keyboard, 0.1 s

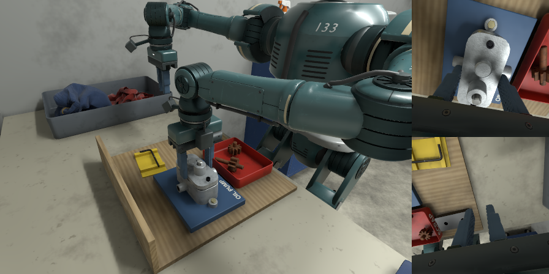R -130 247 717, 0 100 1, -55 -1 83, 20. L -19 343 435, 0 100 -1, 83 0 55, 57. Base. Camera 432, 0 51 86, 100 -1 0

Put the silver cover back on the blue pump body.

L> f1 x10
